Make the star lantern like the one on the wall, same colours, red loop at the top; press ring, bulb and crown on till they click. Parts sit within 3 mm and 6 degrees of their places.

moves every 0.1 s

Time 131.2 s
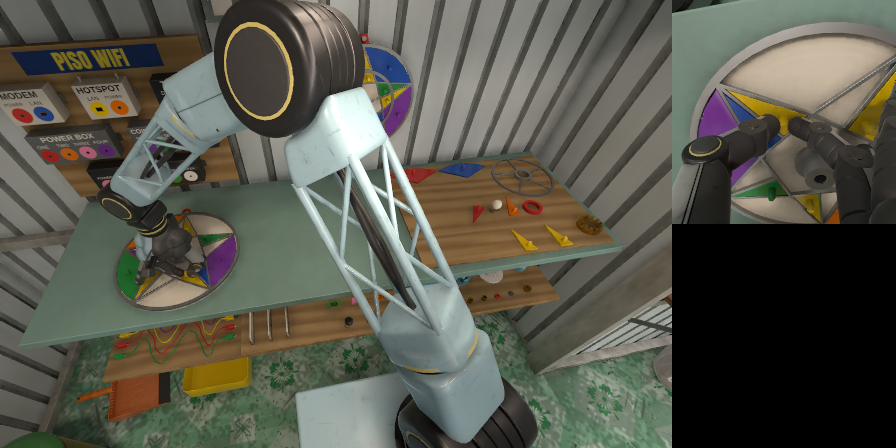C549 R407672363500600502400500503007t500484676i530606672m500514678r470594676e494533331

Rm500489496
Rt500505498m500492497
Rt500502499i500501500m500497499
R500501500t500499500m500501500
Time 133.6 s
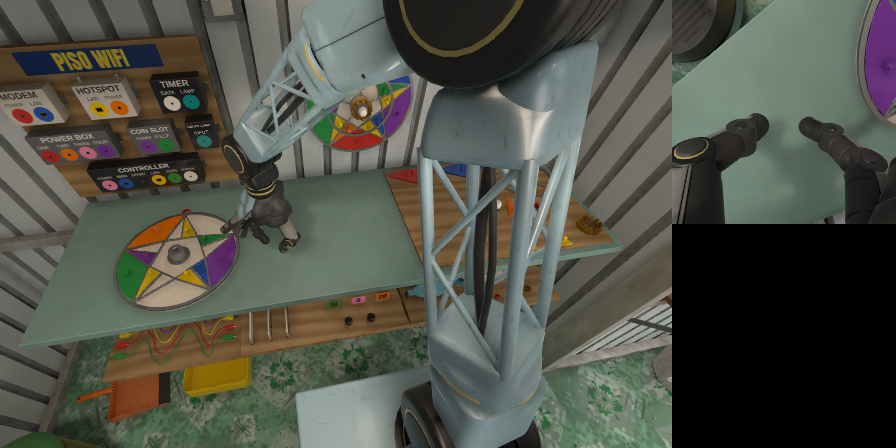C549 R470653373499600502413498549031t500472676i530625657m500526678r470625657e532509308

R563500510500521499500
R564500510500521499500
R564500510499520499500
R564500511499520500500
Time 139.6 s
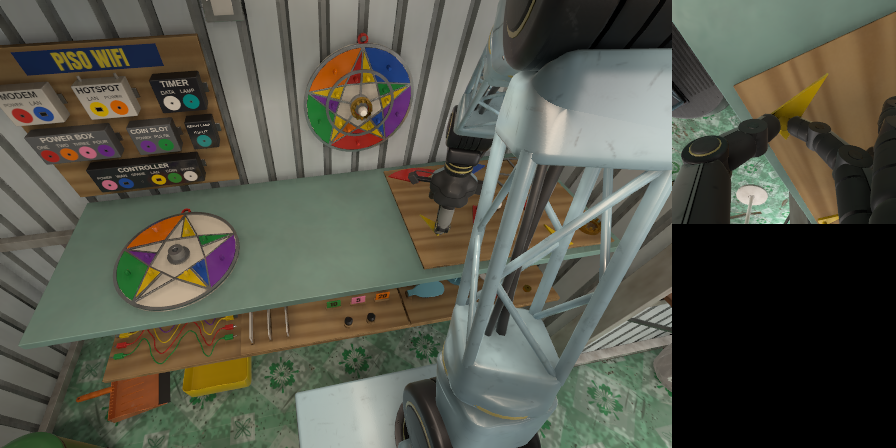C549 R571653387503600500528500596006t500484675i530606672m500513678r470606672e546507305

R438500499499490500500
R438500500499490500500
R438500501499489500500
R439500500500489500500
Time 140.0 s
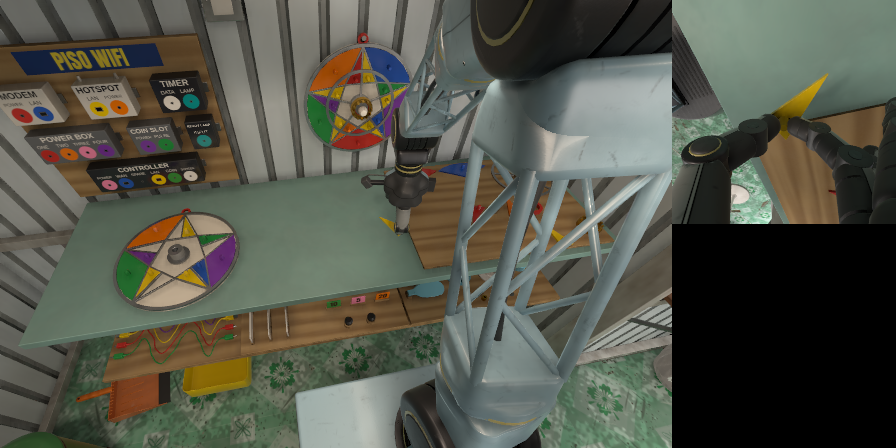C549 R544653387505600499513500599006t500484675i530608671m500513678r470602674e540506302

R439500500500490500500
R439500500499490500500
R438500500499489500500
R438500500499489501500
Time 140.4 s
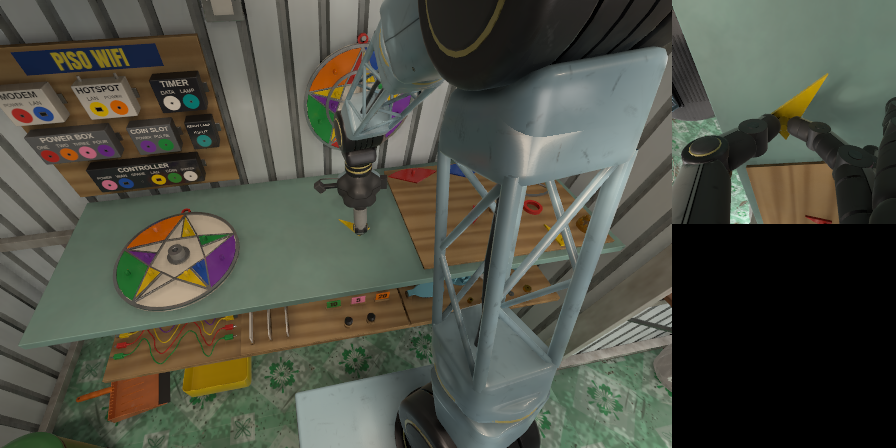C549 R517653387506600499497501600006t500484675i530608671m500513678r470602674e534507303

R439500500499490501500e478505506
R439500500499490500500
R438500500499489500500
R439500500499489500500
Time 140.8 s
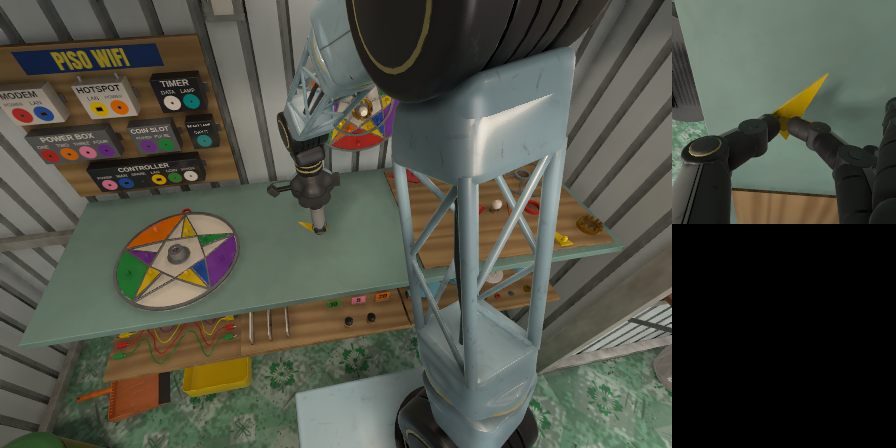C549 R490653387507600498481503598006t500484675i530608671m500513678r470602674e524510306

R439500500499490500500e483509514
R438500500499490500500e485510518
R439500501499490501500e483511518
R438500500499489501500e480513518
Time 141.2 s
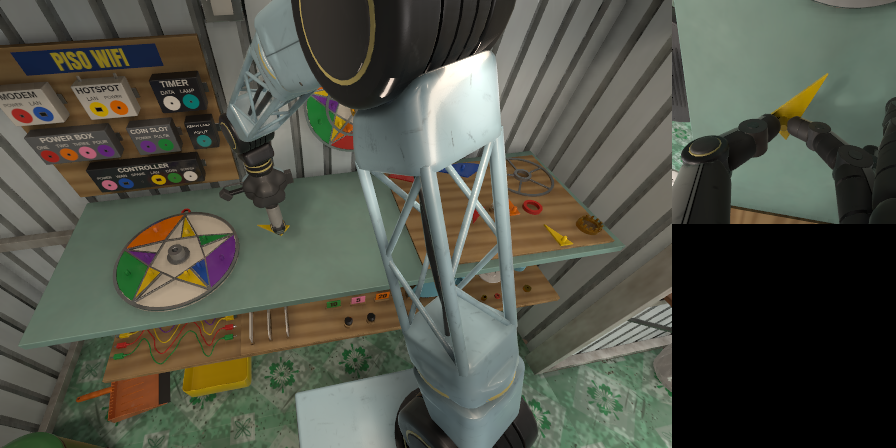C549 R464653387508600498466505594006t500484675i530608671m500513678r470602674e515514313

R438500500499489500500e480515520
R439500500499489500500e480517522
R439500500499490500500e479519523
R439500500499490500500e477521523
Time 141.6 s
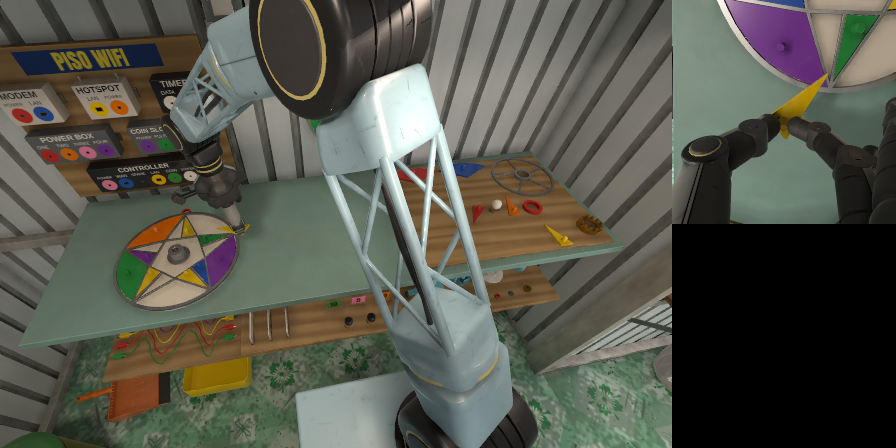C549 R437652387510599498452507587006t500484675i530608671m500513678r470602674e506522323

R439500500499490501500e477524525
R438501500499491501500e476527525
R439500500499492500500e474531525
R438500500500493500500e475535528
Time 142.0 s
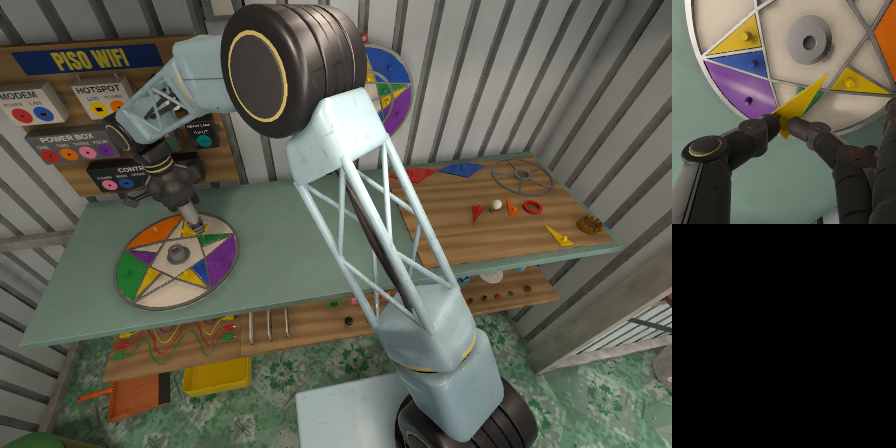C549 R407652387511599497439509579006t500484675i530608671m500513678r470602674e492538337

R439501500500494501500e475539529
R443502501500496501500e475541526
R447504500500497501500e473542522
R453511500500498501500e475545522
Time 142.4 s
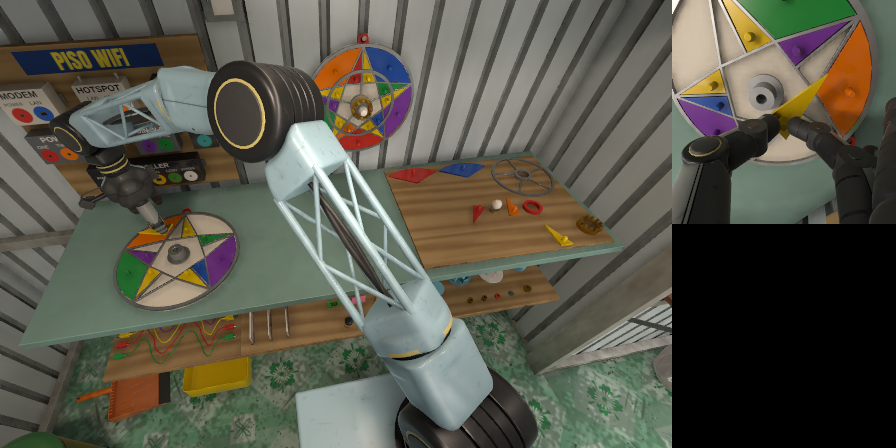C549 R386654387511599497436509576006t500484675i530608671m500513678r470602674e483552345

R459523500e476550523
R472529501e483542518
R488527500e492523510
R498517500
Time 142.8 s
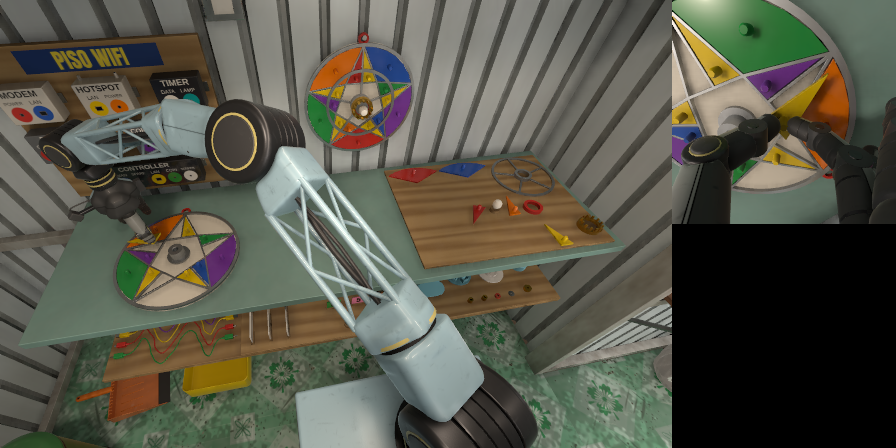C549 R376664387511599497435509576006t500484675i530608671m500513678r470602674e475569352

hold
R501502500
hold
hold
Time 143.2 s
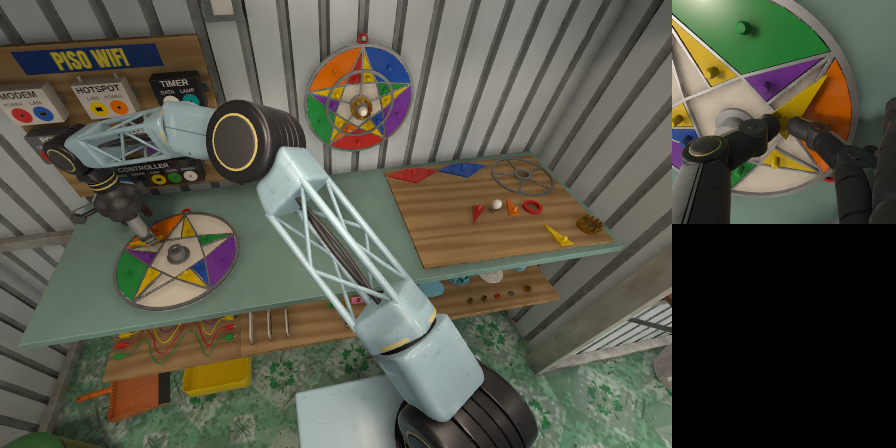C549 R376666387510599498435508576006t500484675i530608671m500513678r470602674e475569352

hold
R500504498501498502500
R500508497502497503500
R500509497
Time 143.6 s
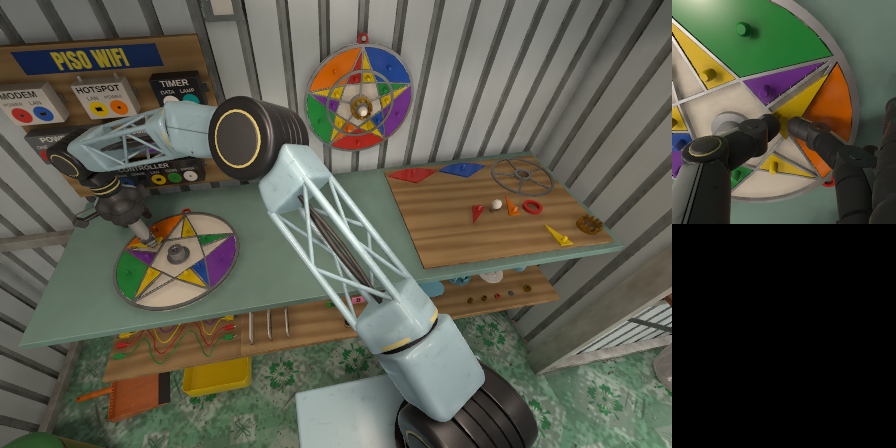C549 R376668387508600500433506574006t500484675i530608671m500513678r470602674e476568352

R500507499500499500500
R500505500
R500503500
R498502499
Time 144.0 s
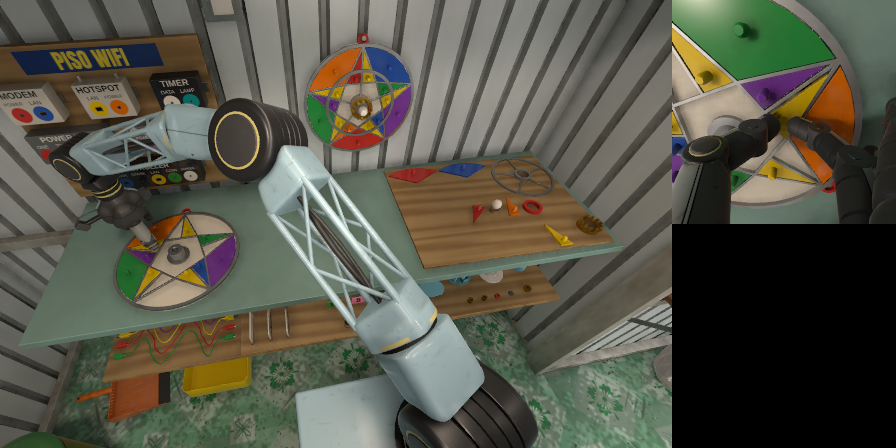C549 R376670386508600499433506574006t500484675i530608671m500513678r470602674e476569353

R496501499500500501500
R498501499501500503500
R501502500501500505500
R503502500501500506500
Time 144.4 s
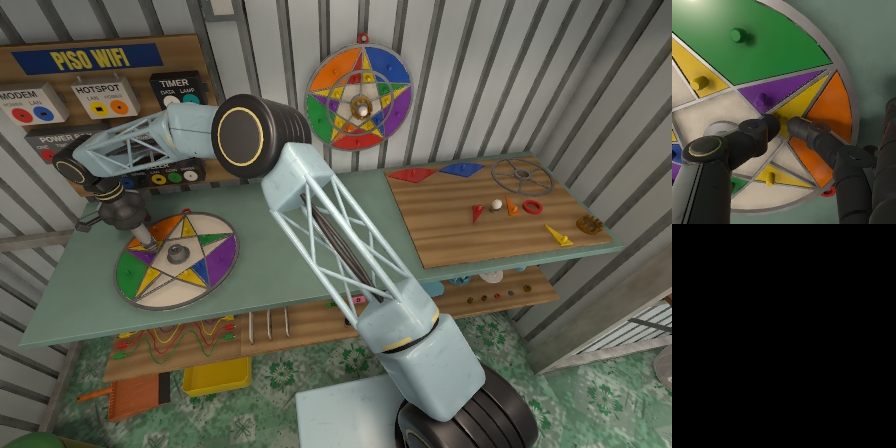C549 R375671386503600500433502574006t500484675i530608671m500513678r470602674e477568353

R503502500500500505500
R502501500500500503500
hold
hold
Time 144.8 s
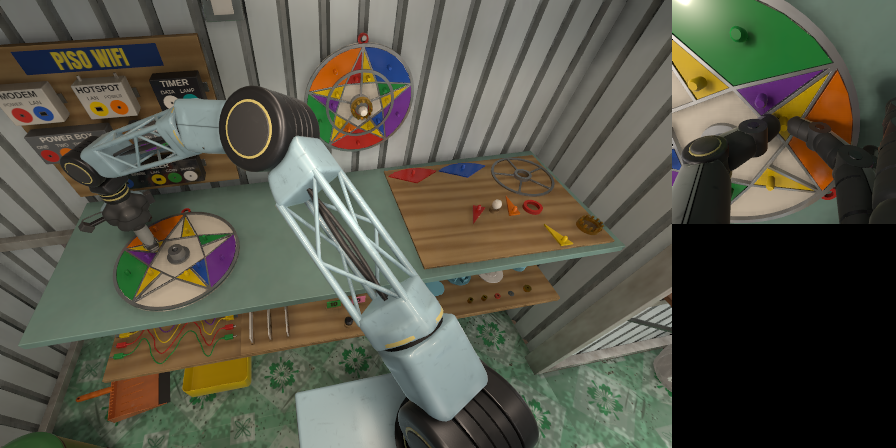C549 R375672386500600501433499574006t500484675i530608671m500513678r470602674e481565354

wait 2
Re498496496
Re495493491
Re494493489
Rt500509496m500486494r500504498
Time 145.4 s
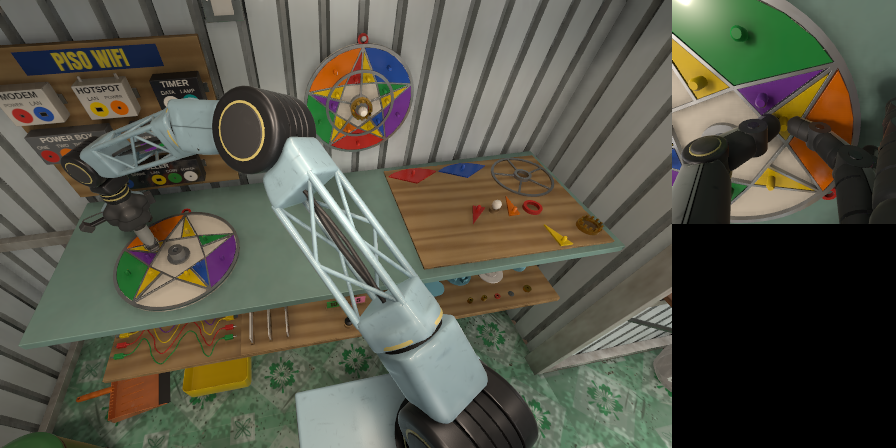C549 R376672386500600500433499574005t500484675i530608671m500513678r470602674e479563351

Rt500501499m500497499r500501500e498497496
Rt500499500m500501500
hold
Rt500499500
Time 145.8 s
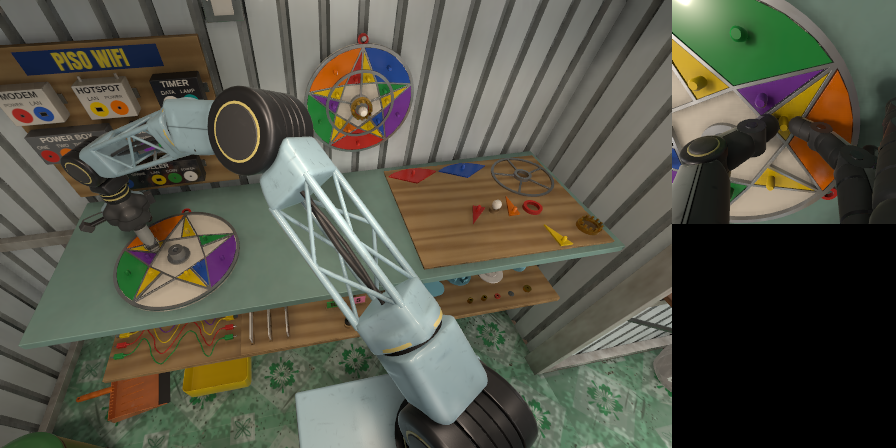C549 R376672386500600500433499574009t500483676i530608671m500515678r470601675e478563350

R500499500m500500499
Rt500495500i500503498m500504500r500506497
R500498500t500491500i500509494m500509500r500513491
R500494500t500489500i500512491m500511500r500517488
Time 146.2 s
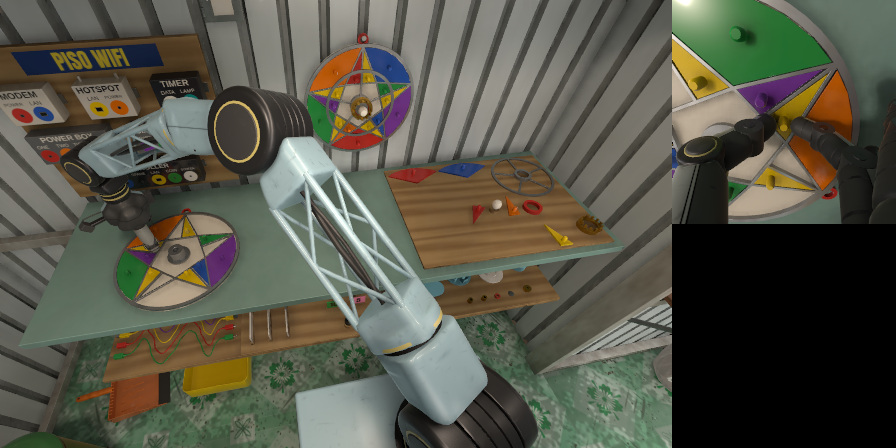C549 R376671386500600501433499574017t500478676i530611668m500519678r470605672e478562350

R500485500t500493500i500510492m500507500r500512492
R503475501i500509493r500512491
R511463503i500505496r500508493
R525460507500499500500i500505496r500505496
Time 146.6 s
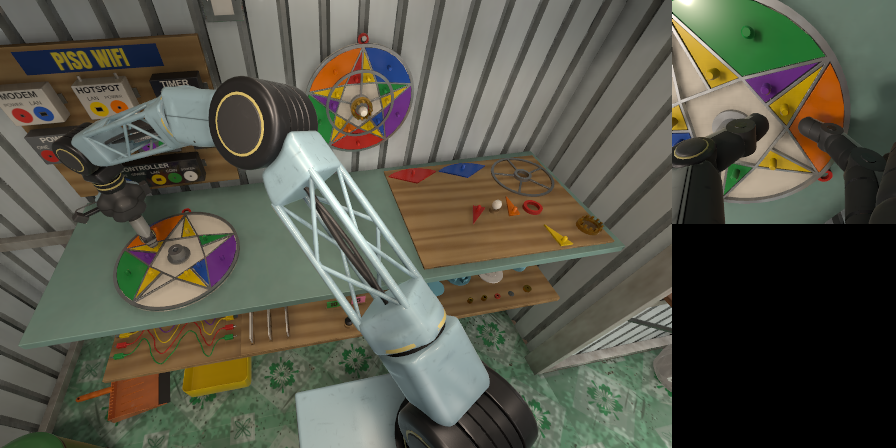C549 R377661387499600501433499574030t500472676i530621660m500526678r470620661e482557348

R545470514500497500500i500503497r500505496
R561484520500496500500
R567494522500495500500i500502498e552472506
R568498521500493500500r500502498e551476506
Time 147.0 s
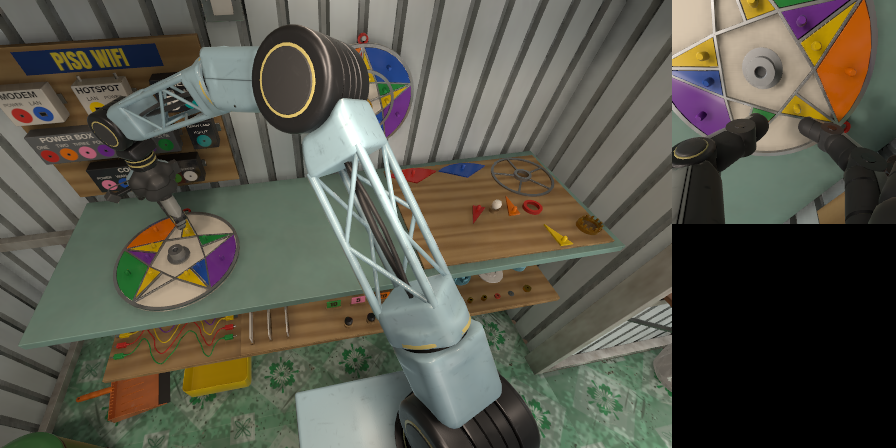C549 R400653394499600502428498570031t500472676i530624657m500526678r470623659e500543349

R568500521500491499500e550479504
R568499521500490499500
R568500521500489499500r500503497
R568500521500489500500
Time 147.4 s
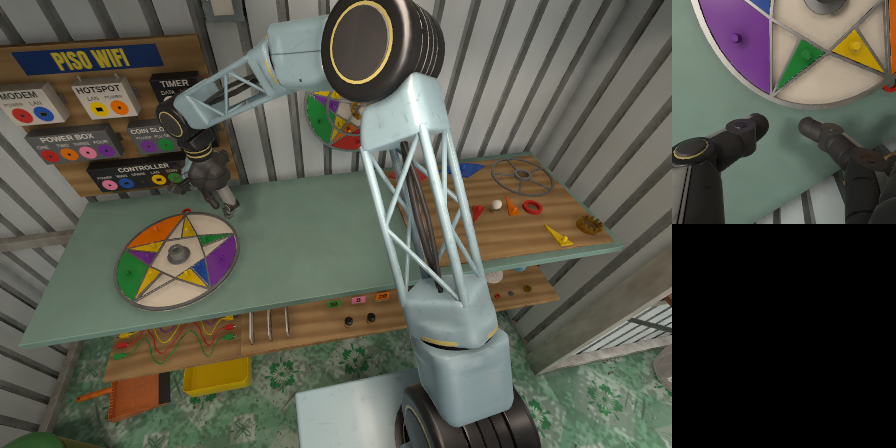C549 R430653403499600502419498558031t500472676i530625657m500526678r470622659e522535349

R568499521500489500500
R568499522501488499500e545490497
R567500522501488499500
R568500522500489499500
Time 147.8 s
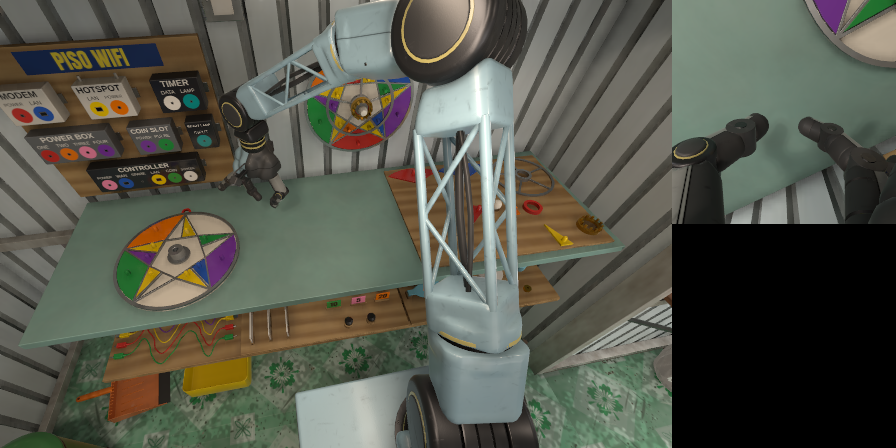C549 R459653412498600503410497543031t500472676i530625657m500526678r470622659e541529347

R568500521500489499500
R568500521501488499500
R567500521501488500500
R567500521501489500500e530495490
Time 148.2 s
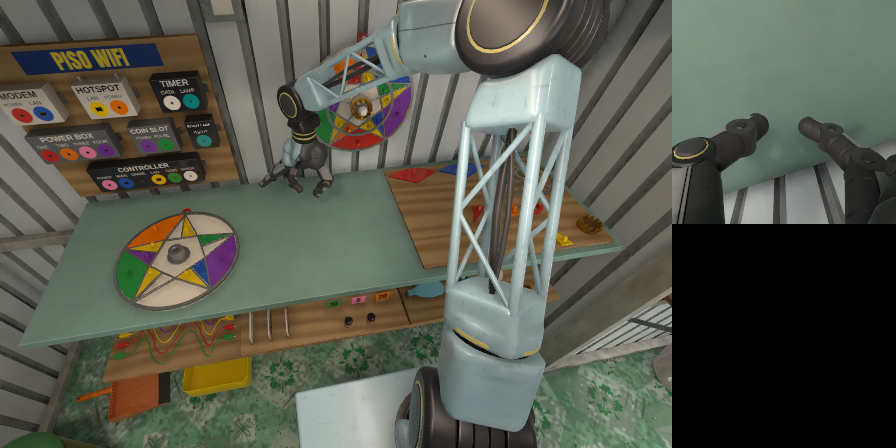C549 R488652421497600504403496526031t500472676i530625657m500526678r470622659e558527344

R568501521501489499500e514491486
R567500521501489499500e502489485
R567499521501488499500e498491487
R568500522501488499500e502496492
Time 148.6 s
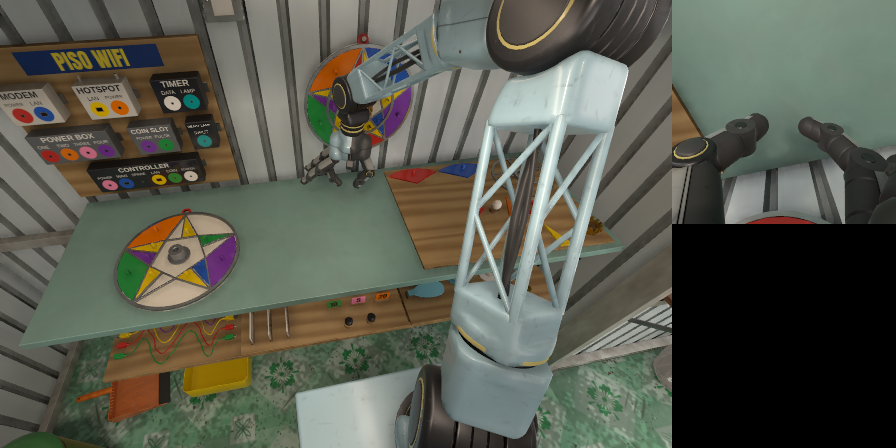C549 R518653430497600505400496509031t500472676i530625657m500526678r470622659e562523338

R568500521501488499500e502498497
R568501521501489499500e504501501
R567500522502489499500e503503504
R568501521502488498500e505505507
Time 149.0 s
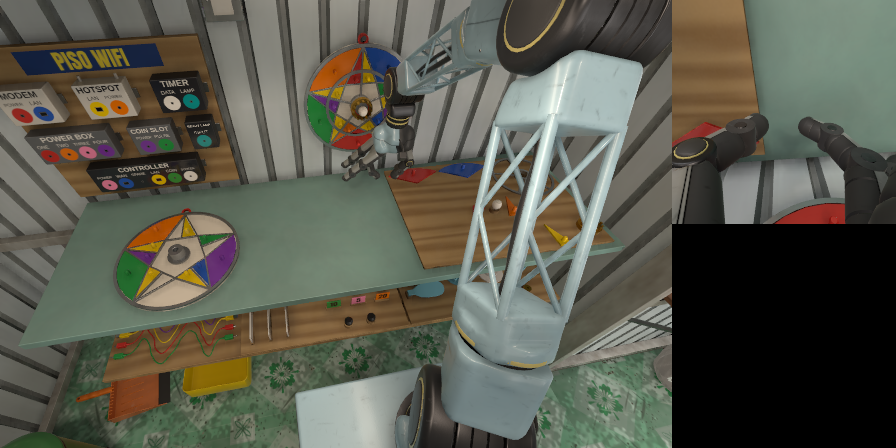C549 R551653441496600506401497489031t500472676i530625657m500526678r470622659e565524339

R567500521501488498500e508508510
R567500522501489499500e508511513
R567500523502489499500e507513516
R565500525502490499500e508517520
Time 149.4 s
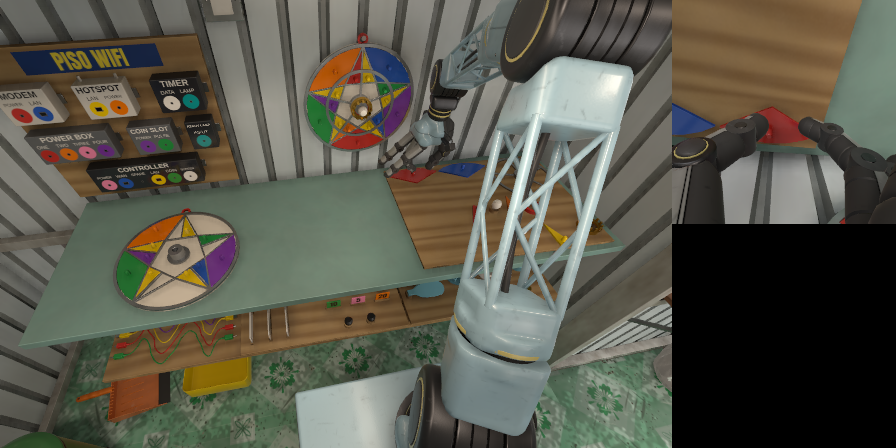C549 R576653449496600507403498474031t500472676i530625657m500526678r470622659e569528344

R564501529501492499500e510522525
R563502534501494499500e512528529
R561502537501495499500e514533532
R556506537501497499500e514538533
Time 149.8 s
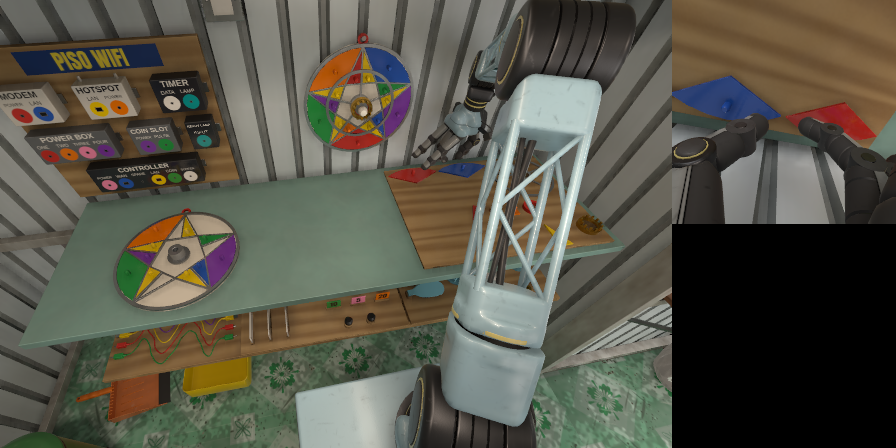C549 R604653463496600507407498464031t500472676i530625657m500526678r470622659e574540356

R547515533501498499500e512540532
R533523524e507535526
R516524512e502521516
R504519504e500509506
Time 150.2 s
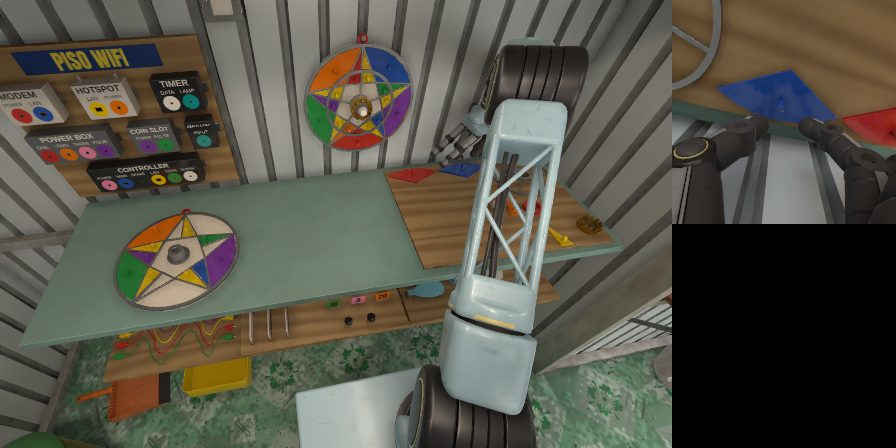C549 R618661473496600507407499462031t500472676i530625657m500526678r470622659e578555367

R499510500
hold
hold
hold
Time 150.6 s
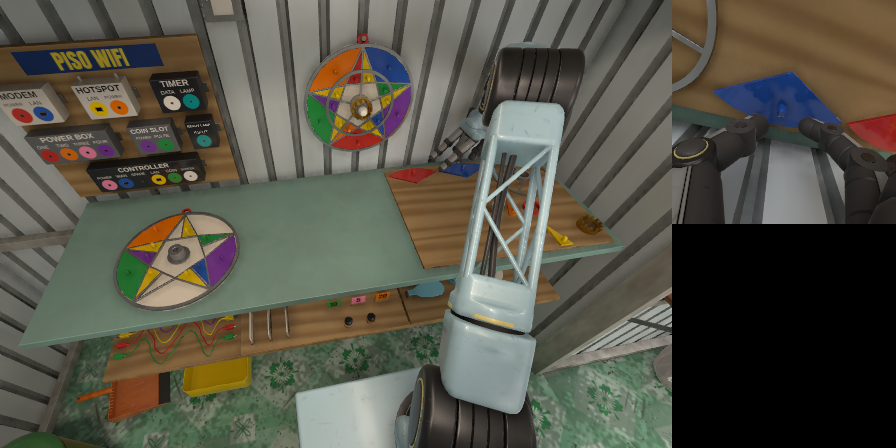C549 R618663474496600508407500462031t500472676i530625657m500526678r470622659e578556368

R502506500t500503500m500497500r500502498
R503511500501501499500t500505500m500495500
R502514500
R500512500500500500500t500505500m500495500r500503497
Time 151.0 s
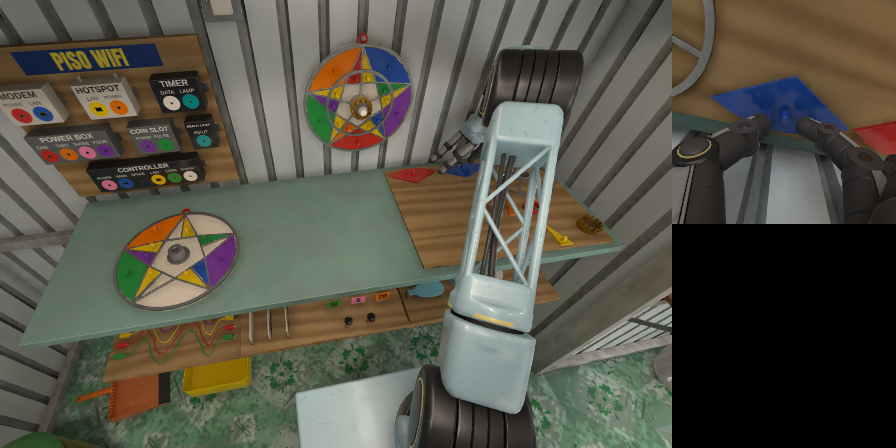C549 R619667474497600509407501463023t500475676i530625657m500522678r470621660e579557369

R500510500t500505500m500495500
R500507500t500505500m500495500
Rt500505500m500495500
Rt500505500m500495500
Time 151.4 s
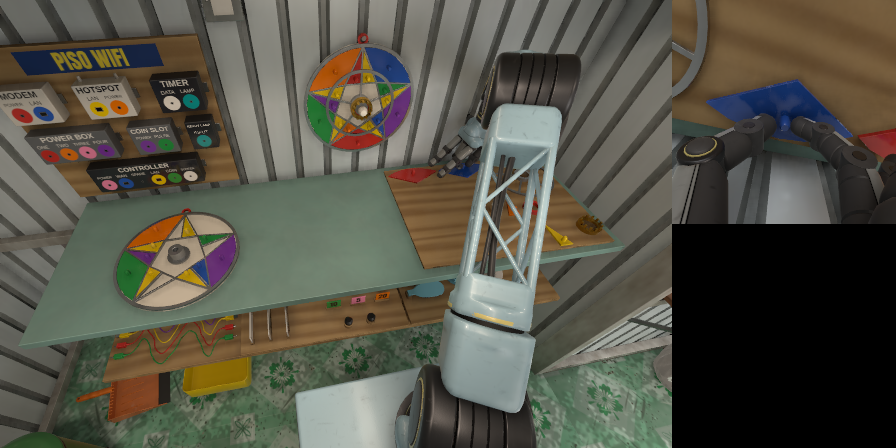C549 R619670474497600508407500463013t500480676i530625657m500517678r470621660e579558369

Rt500505500m500499500
Rt500505500
Rt500502499m500495498
R500501500t500506497i500495504m500485494r500501499
